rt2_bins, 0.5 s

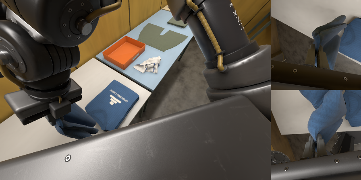R 229 189 1225, -18 49 -85, 55 -67 -50, 7. L 342 282 1225, -44 27 -85, 55 -67 -50, 7. Base. Head -15 60. Camera 115 -17 1492, 48 -13 -87, -26 -97 0

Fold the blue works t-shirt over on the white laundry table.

0 123 124 128 129 126 126 244 133 132 128 128 129 130 245 128 128 128 128 128
